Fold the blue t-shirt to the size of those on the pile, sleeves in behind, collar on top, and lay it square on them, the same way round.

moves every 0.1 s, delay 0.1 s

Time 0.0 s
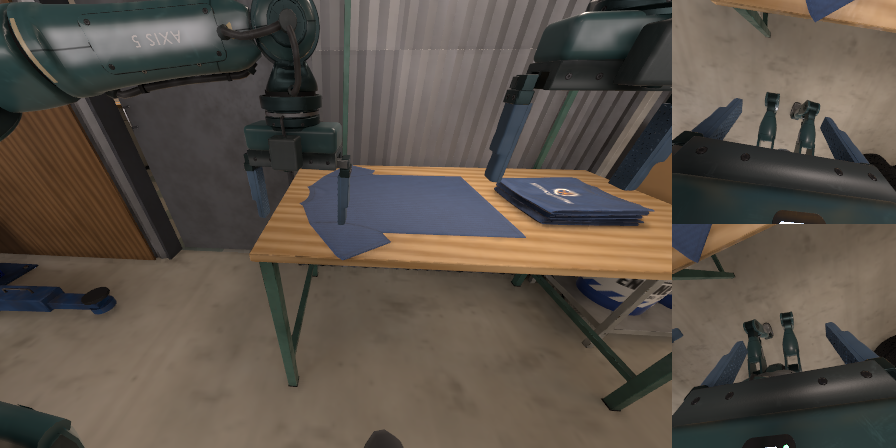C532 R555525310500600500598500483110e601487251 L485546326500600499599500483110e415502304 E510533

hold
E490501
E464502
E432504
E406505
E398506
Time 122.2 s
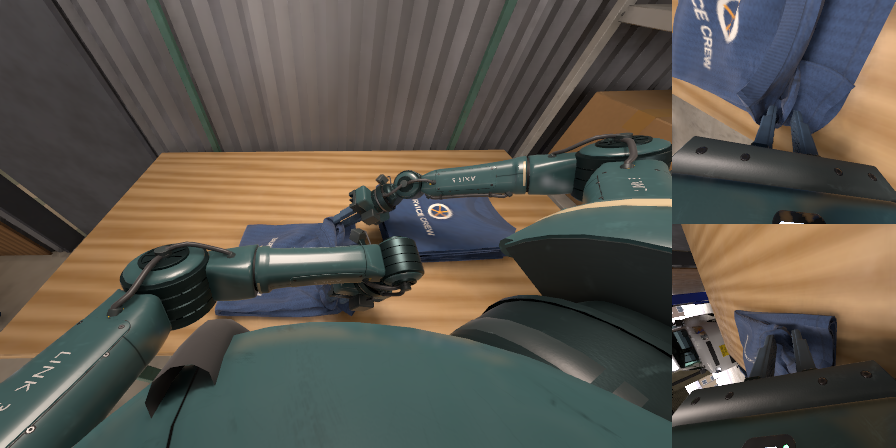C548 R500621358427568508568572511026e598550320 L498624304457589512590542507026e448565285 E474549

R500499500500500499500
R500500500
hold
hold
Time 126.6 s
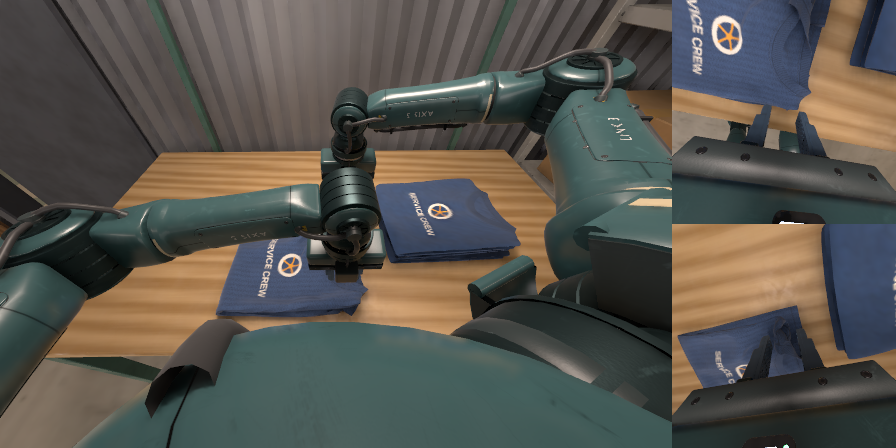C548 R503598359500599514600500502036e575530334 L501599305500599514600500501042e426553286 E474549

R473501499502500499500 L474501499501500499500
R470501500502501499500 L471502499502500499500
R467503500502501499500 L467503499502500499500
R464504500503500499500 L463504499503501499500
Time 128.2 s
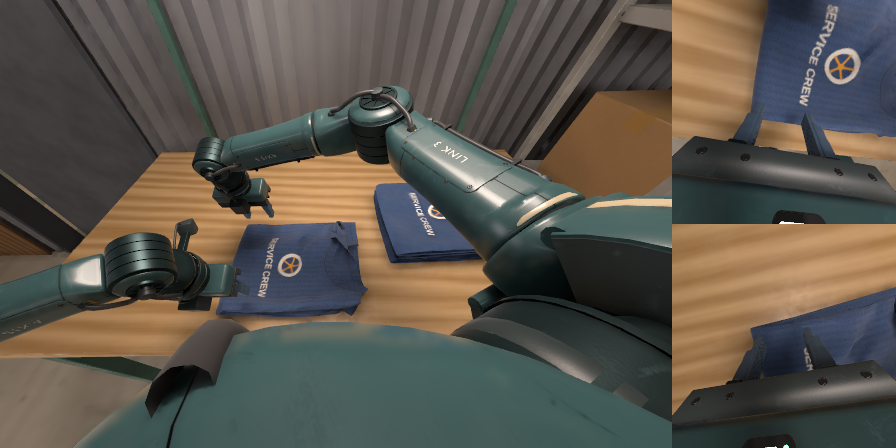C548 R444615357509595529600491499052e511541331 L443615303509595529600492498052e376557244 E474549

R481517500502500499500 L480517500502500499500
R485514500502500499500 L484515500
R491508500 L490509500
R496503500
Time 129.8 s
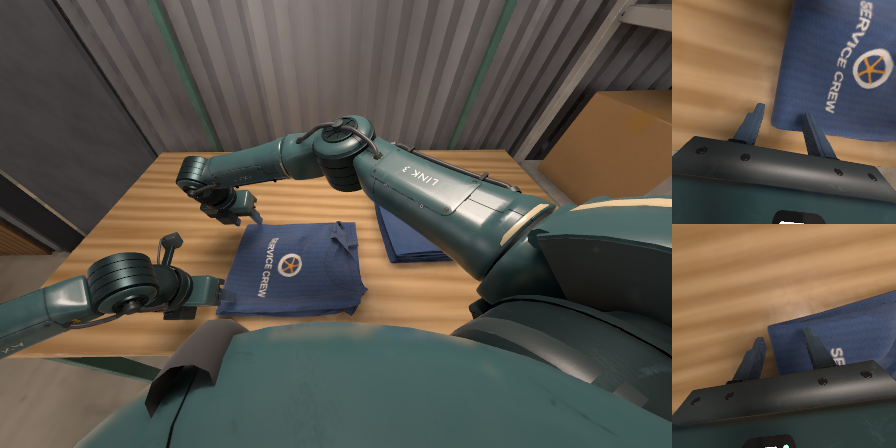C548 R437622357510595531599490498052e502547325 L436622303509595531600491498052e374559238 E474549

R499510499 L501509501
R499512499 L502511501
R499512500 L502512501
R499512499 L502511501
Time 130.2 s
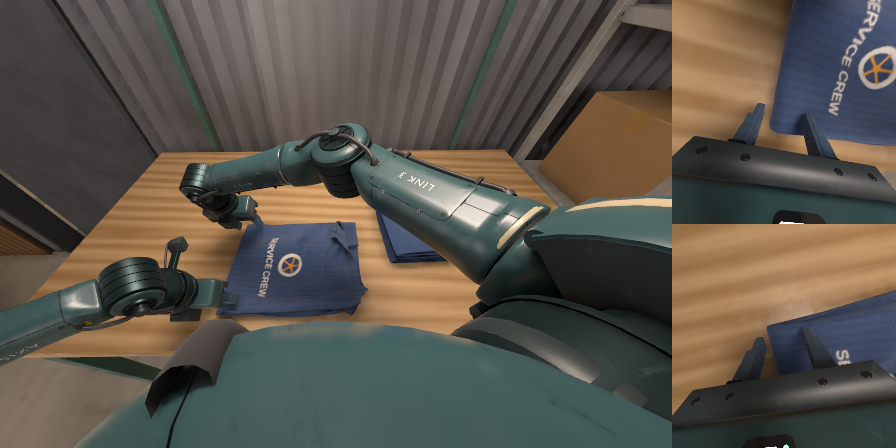C548 R437626357510595531599490498052e501550323 L436626304509595531600491498052e375561239 E474549

R499511499 L502510501
R499509500 L501509502
R499507500 L501507501
L501504500
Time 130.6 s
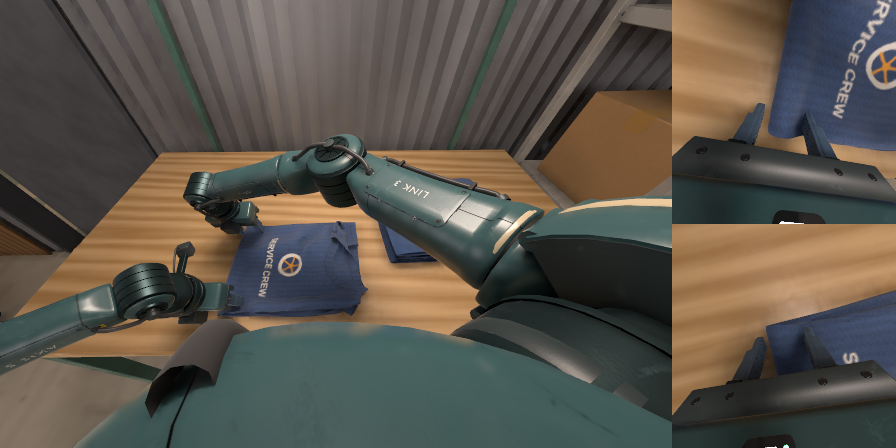C548 R437630357510595531599490498052e500552322 L437630304509595531600491498052e376563239 E474549

R500503499
L500503500
hold
hold
L500502500500500500500
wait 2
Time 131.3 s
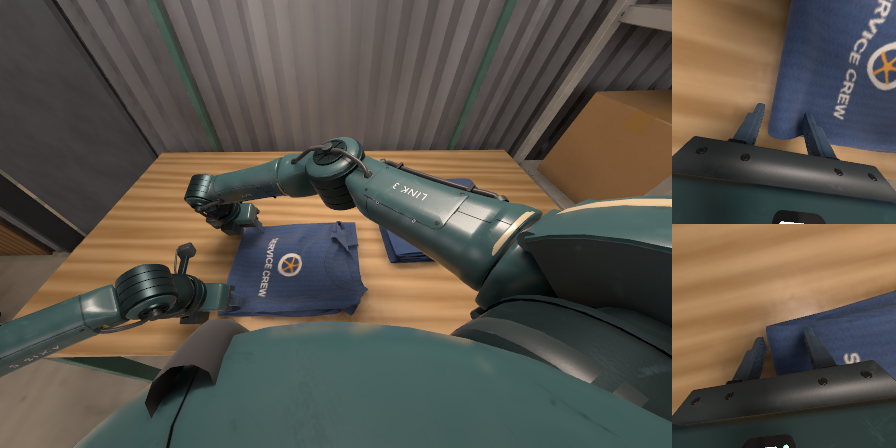C548 R437631357510594531599490498052e500553322 L437630304510594531599490498052e376563239 E474549

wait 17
R502502500499500500478 L503503500500500500478
R505502500 L505503500
R507502500 L507503500
R506503500 L505503500499500501500
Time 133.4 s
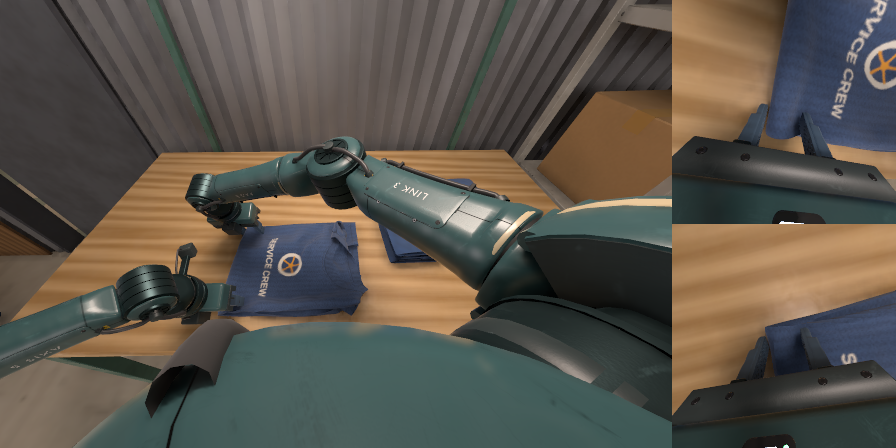C548 R438630357510595531599489499036e501552323 L439630304511594532599489498037e376564240 E474549

R503503500 L502503500
R502503500500500500497
hold
hold
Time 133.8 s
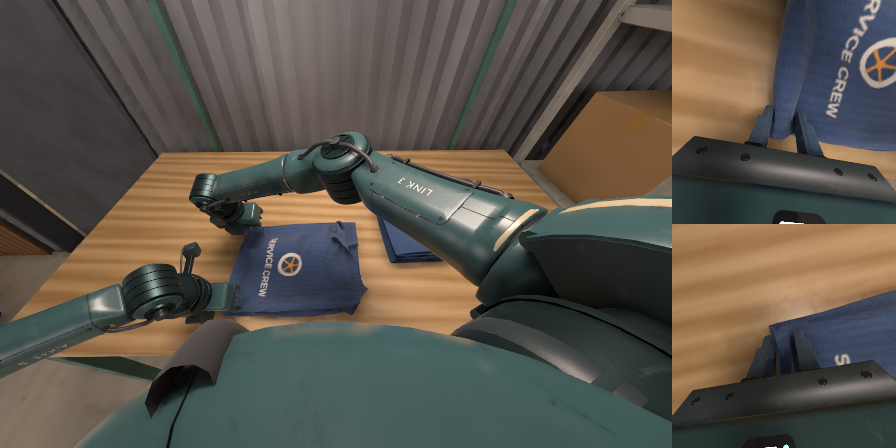C548 R439630357510594531599490499028e502552324 L440630304510594531599490498030e377564241 E474549

hold
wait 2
R500503500500501500503
hold
R501503500500500500497
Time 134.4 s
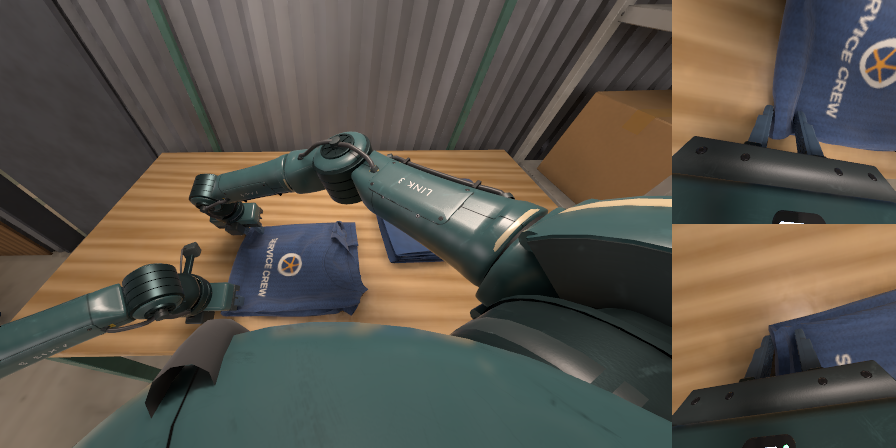C548 R439630357511594531599490498031e502552324 L440630304510594531599490498030e377564241 E474549

hold
hold
hold
R502503500499501498490 L502503500500501498490
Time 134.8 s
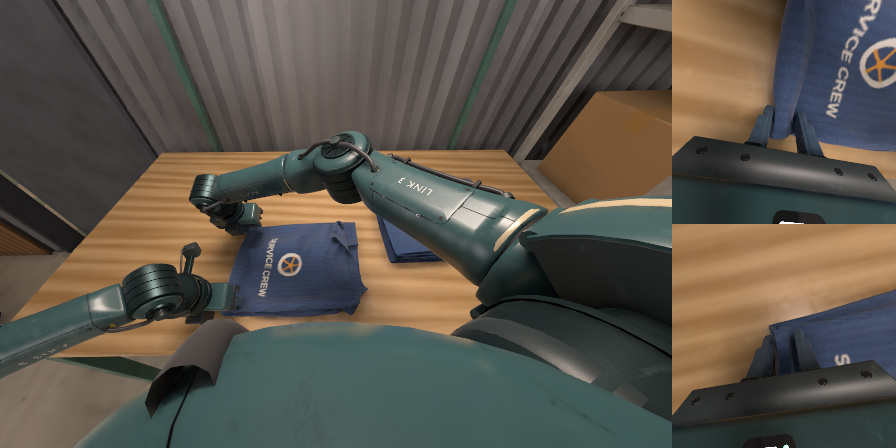C548 R439630357510594532599490498029e502552324 L440630304510594531599490498030e377564241 E474549

R505503500499502496490 L505503500500501496490
R506503500500502495490 L506503500500502495490
R506503501500502495490 L505503500499502495490
R504503501500501496492 L503503500499501496490
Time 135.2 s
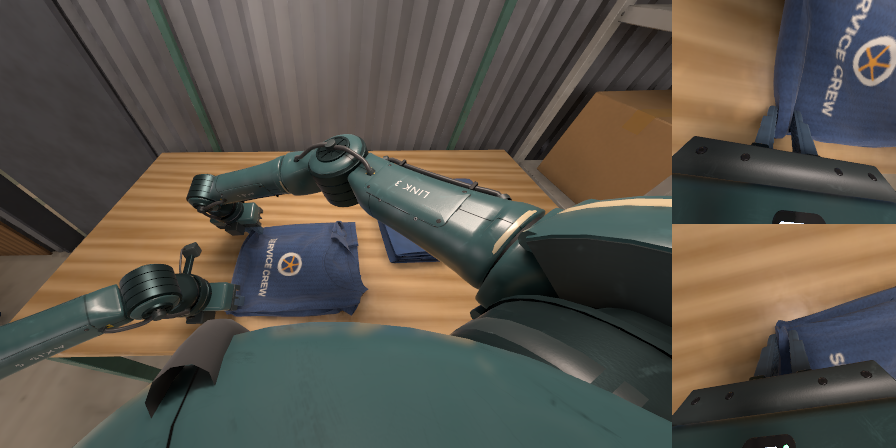C548 R441630357517594531599484496010e500552322 L442630305517593531598483496013e376564240 E474549

R503504501500501498495 L501504500500500498494
L500504499500500500494
R502503500
hold
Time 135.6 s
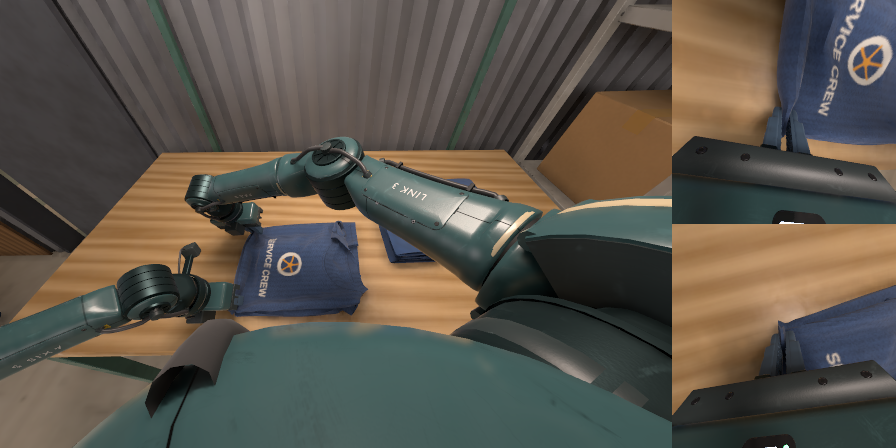C548 R441630357518593531598482495007e499552322 L442630305519593532598482496008e376564239 E474549

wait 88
R503497501 L502497499
R505489501 L504490499
R507482501 L507483499
R508478501 L508478500
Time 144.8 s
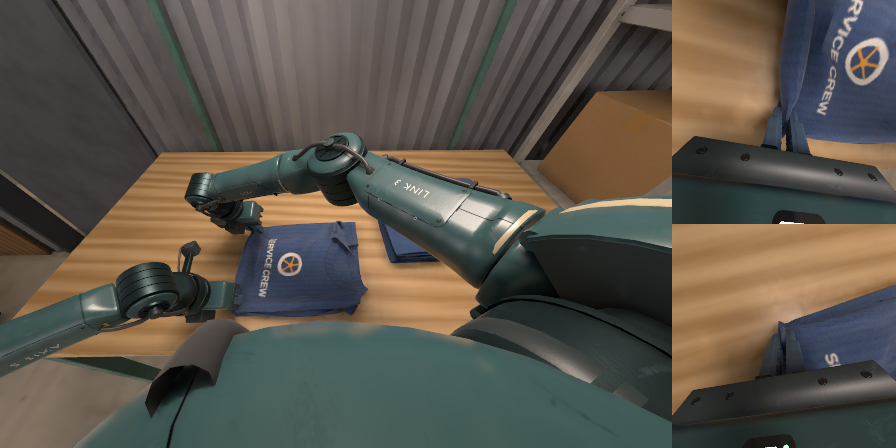C548 R443627357518593531598482495007e502549324 L443627304518593531598482496008e376563240 E474549

R509475501 L509475500
R510473502500500499500 L511474500500501499500
R513472501 L513472501
R514472501500501498500 L515471501500501498500
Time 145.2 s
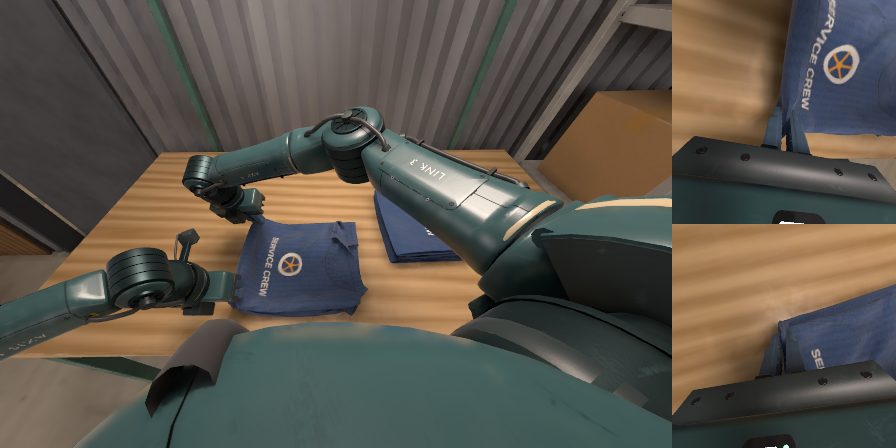C548 R446617357519593531598482495007e508541329 L447616304519593531598481495008e376559243 E474549

R517471501 L517471501
R517471501499501498500 L517471501499500498500
R519470501500500497500 L519471501499500498500
R519471501500500497500 L520471502500501497500
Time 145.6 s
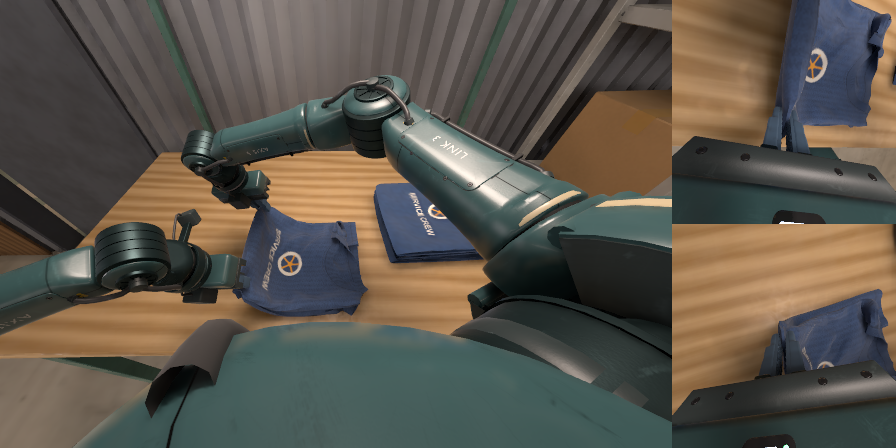C548 R453605358521593530598480494007e515533332 L454604305521593530598479495008e379555250 E474549

R520472501500501497500 L520471502
R520473502 L520472502500501497500
R519474502500501497500 L519474502500501497500
R518475503 L519475503500500497500
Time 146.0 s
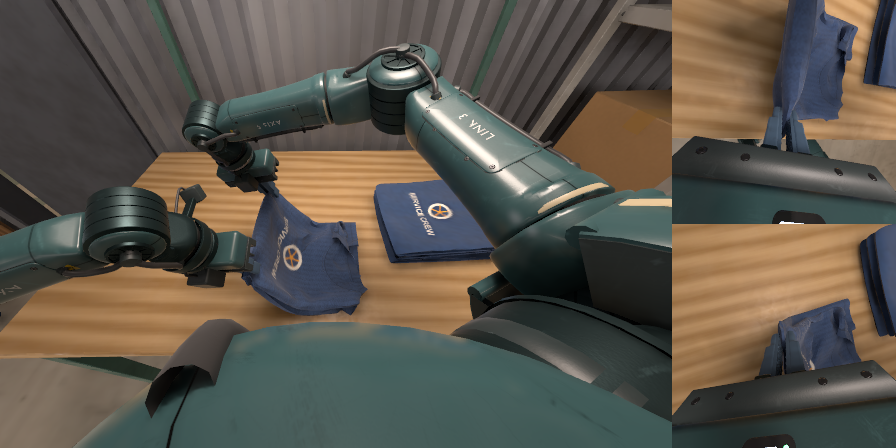C548 R461593358524592530597476494007e522526334 L462592306525592530597476494008e382550257 E474549

R517477503500500497500 L518477503500500498500
R517479503 L518479503500501498500
R516481503500501498500 L516482503500501498500
R514483503500501498500 L514484503500500498500
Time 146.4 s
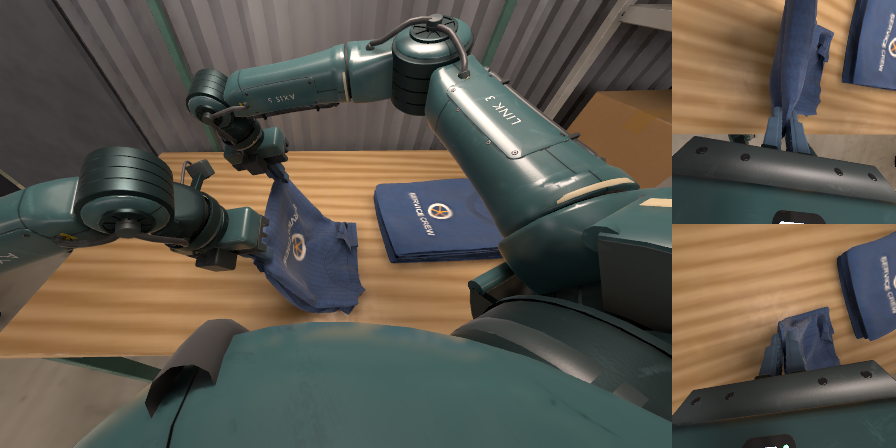C548 R468584360527591530596473494007e528521335 L470583307528591530596473493008e386546263 E474549

R512486502500500498500 L512486502500500498500
R510489502500500498500 L510489502500500498500
L506493502
R502498501
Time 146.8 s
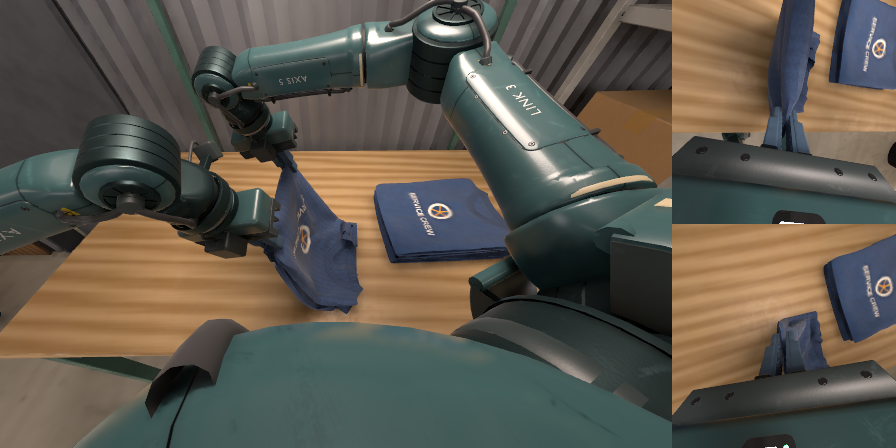C548 R473578361530591530595471493007e531518335 L474578308530591530595471493008e389544266 E474549

R500500500
hold
hold
hold
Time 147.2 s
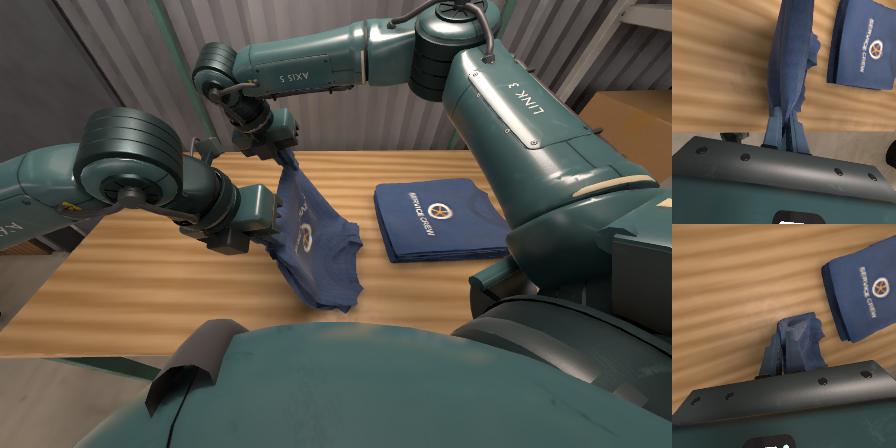C548 R473578361530591530595471493007e532518335 L475578308530591530595471493008e389544266 E474549

hold
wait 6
R504495501500500499500 L504495501
R507489503 L508489502500501499500
R510484504500500498500 L512484503500501498500
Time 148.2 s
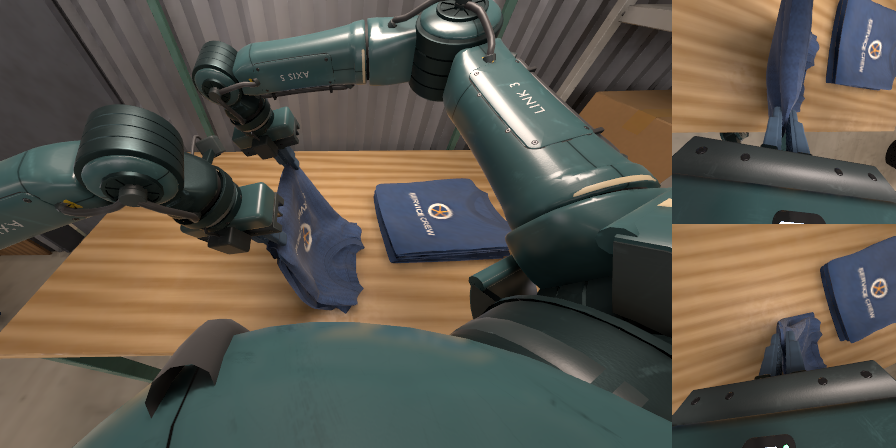C548 R475576361531590530595470493007e533517335 L476576309531590530595470493008e390543268 E474549

R512483504500501498500 L513483504500500498500
R514482504500501498500 L514481505500500498500
R515480505500500498500e510483496 L516480505500500498500
R516479506500500497500e511478493 L518479506501500497500
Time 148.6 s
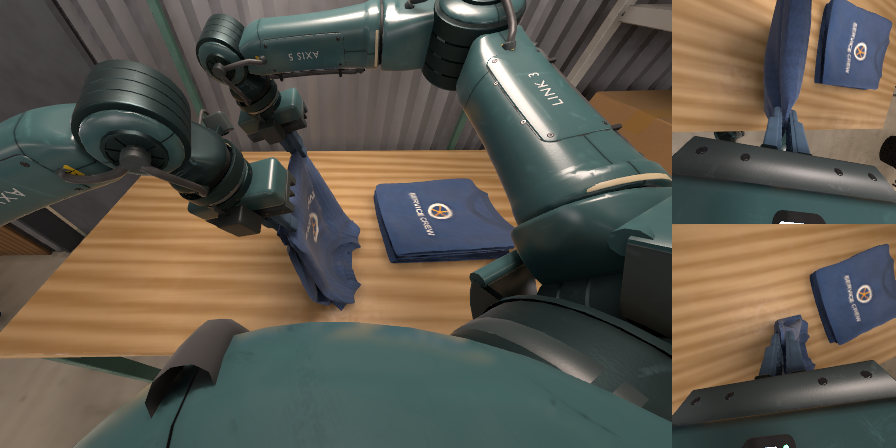C548 R480569363533590530594468492007e536513334 L482568310533590530594468493008e395539272 E474549

R518477507500500497500e510480494 L519478506501500497500
R519478507500500497500e511480493 L520477507500501497500
R521477508500501497500e512480492 L522476509500501497500
R522476509500501497500 L524477509500500496500
